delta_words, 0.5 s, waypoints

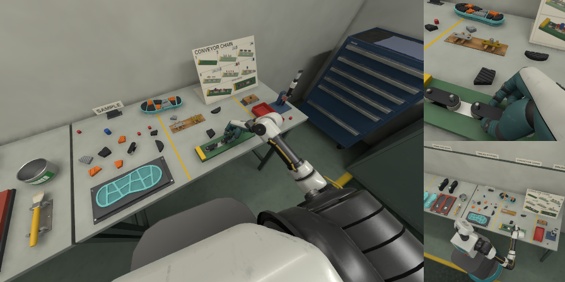R 84 565 412, -46 86 -24, -49 -2 87, 10, tips 16 27 125, 15 61 126, 7 45 63, -10 43 56, -22 42 51. Base. Camera 601, 1 82 57, 100 -1 0

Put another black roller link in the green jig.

R right 0 open 21t499488500i500517500m500499506r500498505l500498505 B500500500
